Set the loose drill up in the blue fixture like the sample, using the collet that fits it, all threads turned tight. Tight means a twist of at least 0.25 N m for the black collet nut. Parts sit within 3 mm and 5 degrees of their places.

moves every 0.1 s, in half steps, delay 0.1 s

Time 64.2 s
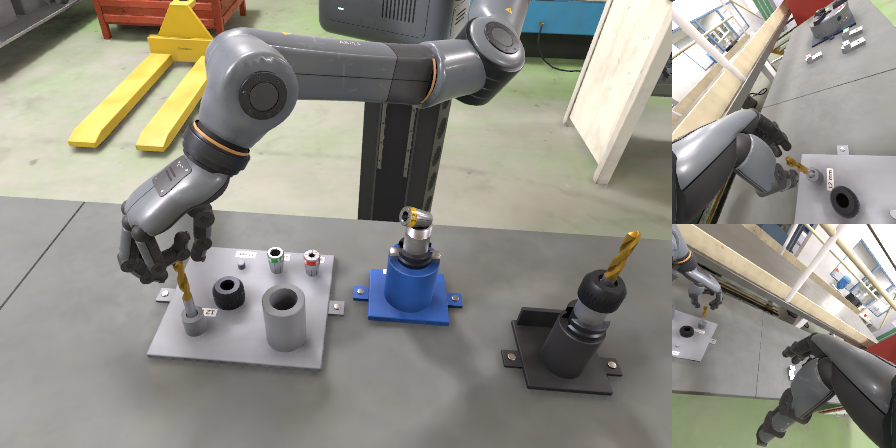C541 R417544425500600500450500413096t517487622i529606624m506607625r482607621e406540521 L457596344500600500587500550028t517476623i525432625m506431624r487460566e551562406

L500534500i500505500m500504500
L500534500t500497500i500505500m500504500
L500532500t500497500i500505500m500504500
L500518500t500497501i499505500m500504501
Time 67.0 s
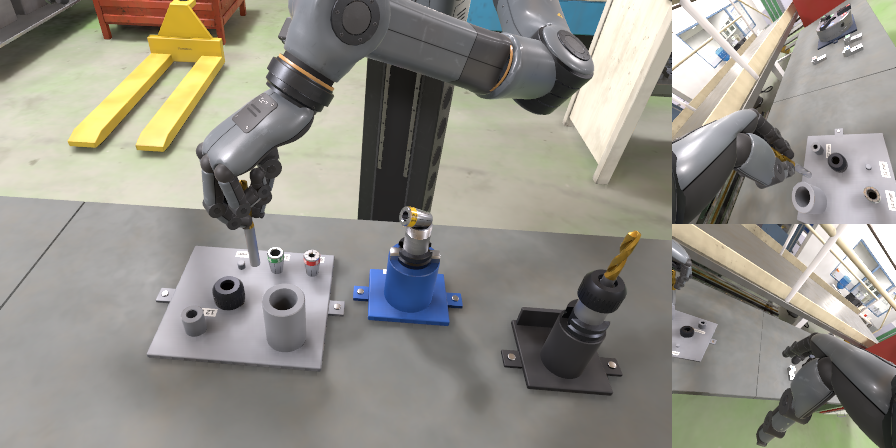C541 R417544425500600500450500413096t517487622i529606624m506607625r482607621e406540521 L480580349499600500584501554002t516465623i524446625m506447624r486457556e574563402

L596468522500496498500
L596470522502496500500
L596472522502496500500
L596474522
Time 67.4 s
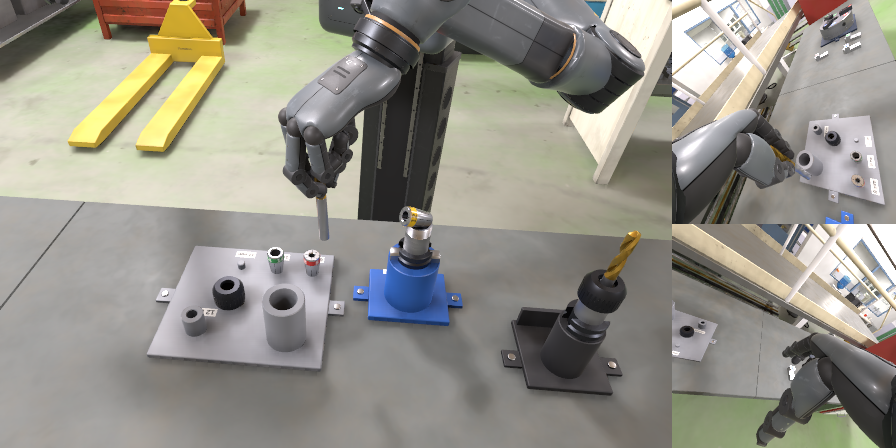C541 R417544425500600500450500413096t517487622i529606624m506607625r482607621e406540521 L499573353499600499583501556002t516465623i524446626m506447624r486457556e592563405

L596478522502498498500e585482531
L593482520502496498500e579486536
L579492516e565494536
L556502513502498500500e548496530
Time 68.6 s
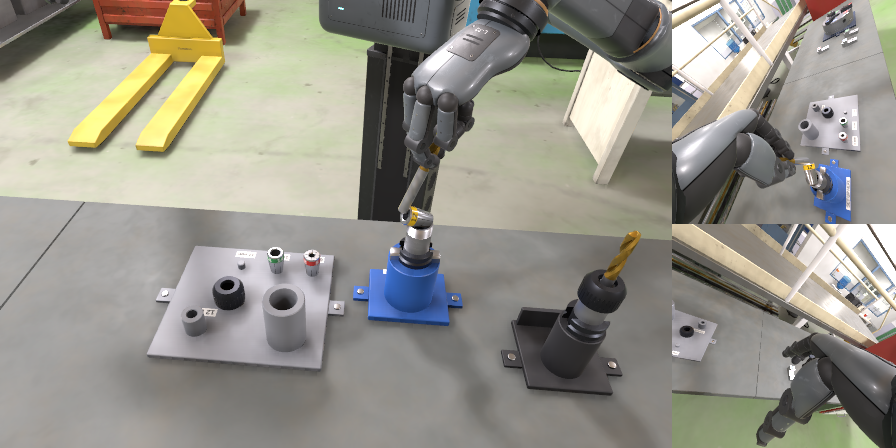C541 R418544425500600500450500413096t517487622i529606624m506607625r482607621e406540521 L527568359499600500581501559002t517465624i524446625m506446624r486457556e615560415

L454500488
L435504484500504500500
L419510480
L410514477498504500500
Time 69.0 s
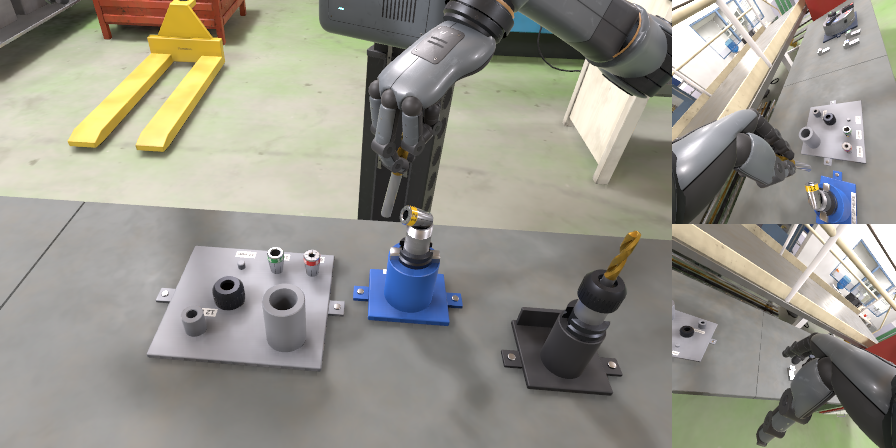C541 R418544425500600500450500413096t517487622i529606624m506607625r482607621e406540521 L517568357500600501581500558002t517464624i524447625m506446624r486457556e606560410

L408516478498506500500
L408516478500506500500
L408518478500504502500
L410522477498504502500t502486495
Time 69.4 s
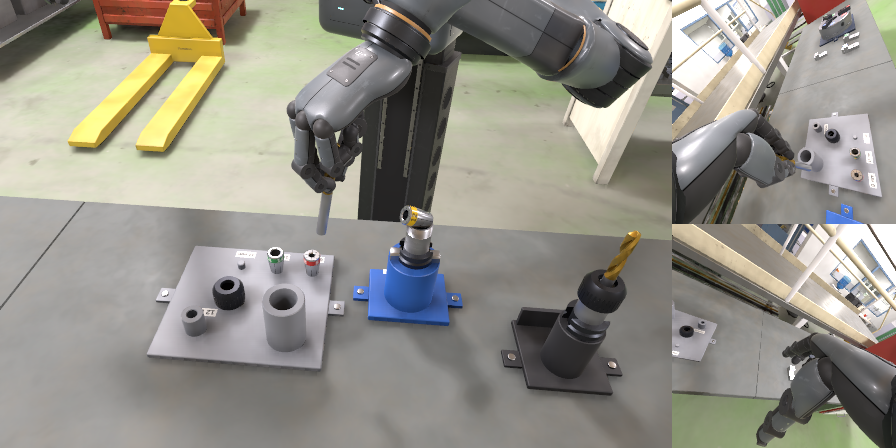C541 R417544425500600500450500413096t517487622i529606624m506607625r482607621e406540521 L497572352501600501583499555002t517464624i524447625m506446624r486457556e589560404

L415530479498504500500
L421538480498504500500
L427544481498504502500
L433548482498504502500
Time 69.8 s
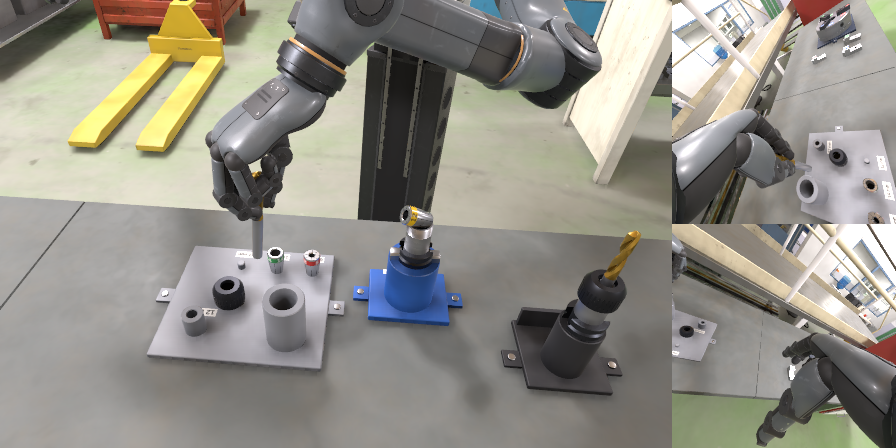C541 R417544425500600500450500413096t517487622i529606624m506607625r482607621e406540521 L478578347501600500585499553002t517464623i524447625m506446624r486457556e572560402

L441548483
L450544486500502502500
L459538491500502502500
L475522495
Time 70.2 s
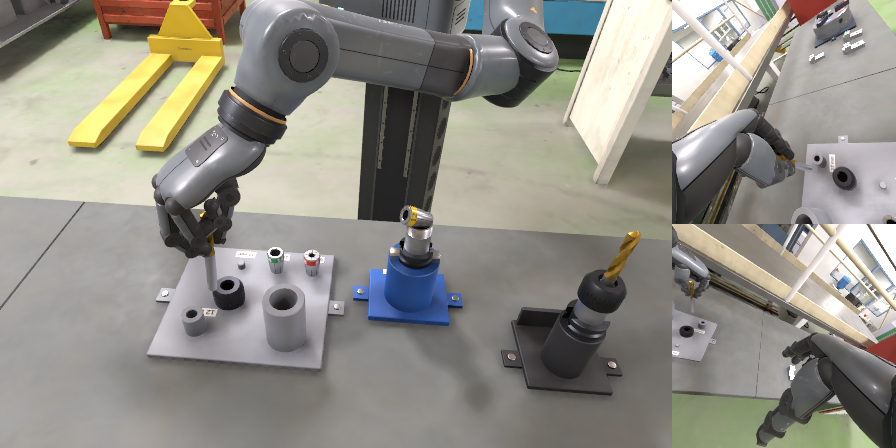C541 R417544425500600500450500413096t517487622i529606624m506607625r482607621e406540521 L465588343501600501586499551002t517464623i524447625m506446624r486457556e559560403

hold
hold
hold
L494508501498500496500
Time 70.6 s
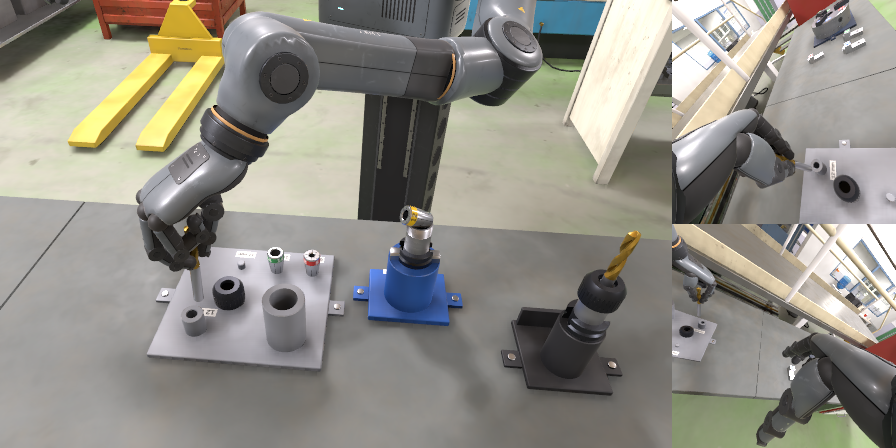C541 R417544425500600500450500413096t517487622i529606624m506607625r482607621e406540521 L462591343500600500587500550002t517464623i524447625m506446624r486457556e555560404

L484516502497500492500
L478518503497500492500
L478516503497500492500
L480516505497500490500
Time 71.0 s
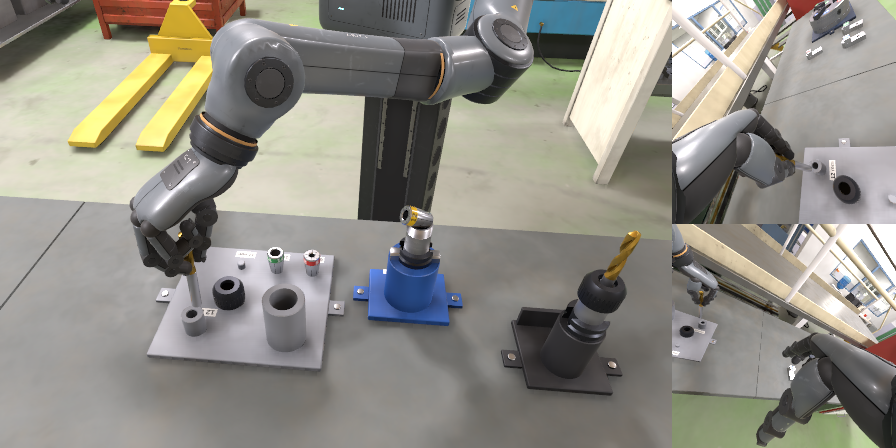C541 R417544425500600500450500413096t517487622i529606624m506607625r482607621e406540521 L459594343505600498586497550002t517464623i524447625m506446624r486457556e550559406

L484514504497500492500
L490508501
L496504501500500498500
hold
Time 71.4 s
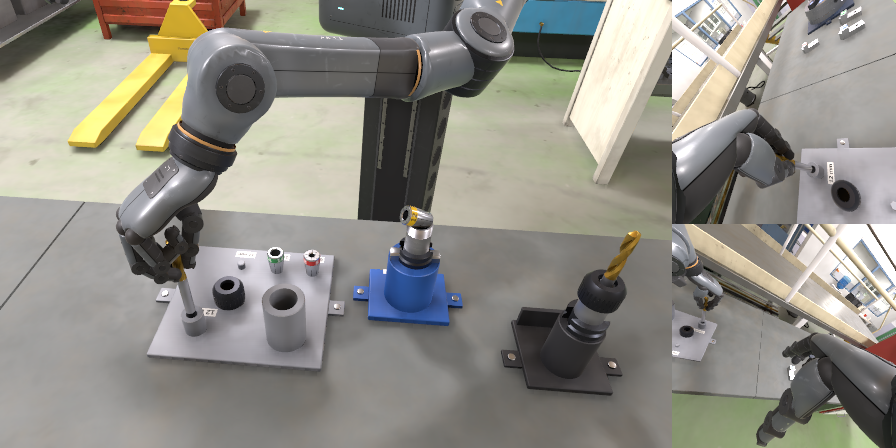C541 R417544425500600500450500413096t517487622i529606624m506607625r482607621e406540521 L456597343509600497586493550002t517464623i524447625m506446625r486457556e546559407

hold
L502500504
L503504506498500498500
L502508502
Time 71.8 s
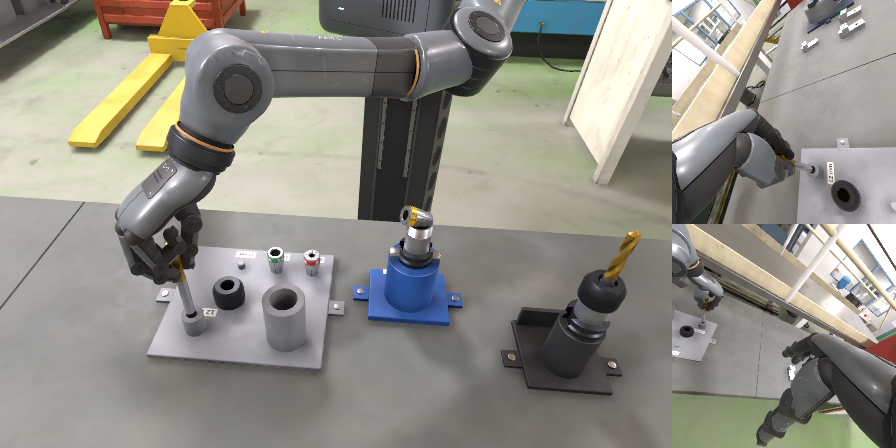C541 R417544425500600500450500413096t517487622i529606624m506607625r482607621e406540521 L456597344510599497586493550002t517464623i524447625m506446624r486457556e546559407

L500508498
L499508496t501486495i499512495
L498508496
L500512500
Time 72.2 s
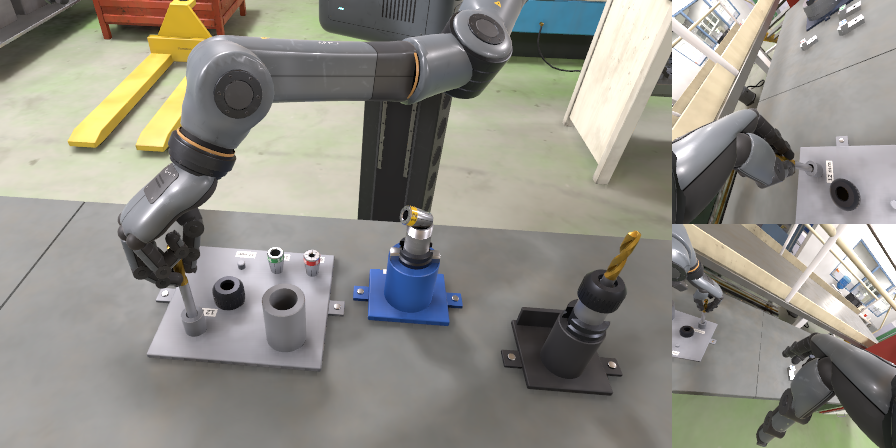C541 R417544425500600500450500413096t517487622i529606624m506607625r482607621e406540521 L456599343511599496586493550002t517464623i524447625m506445625r486457556e546559407

L500514502
hold
hold
hold
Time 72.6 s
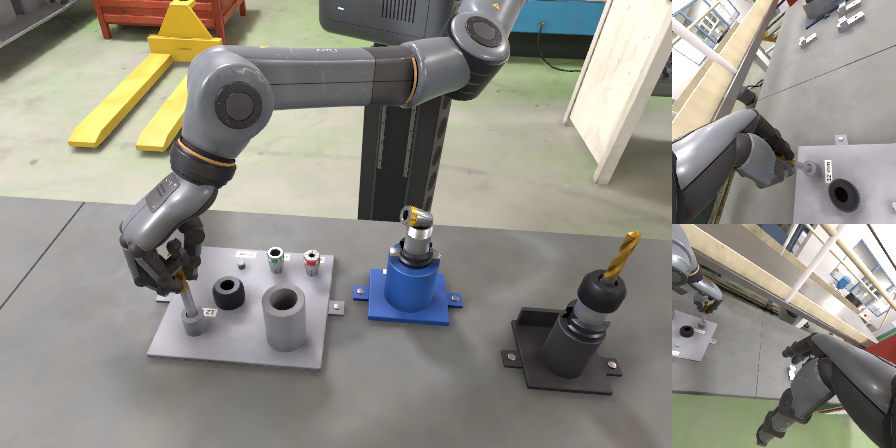C541 R417544425500600500450500413096t517487622i529606624m506607625r482607621e406540521 L456601343511599496586493550002t516464623i524447625m506445625r486457556e546560408

L500510502
L502522502
L502526500
L500518500
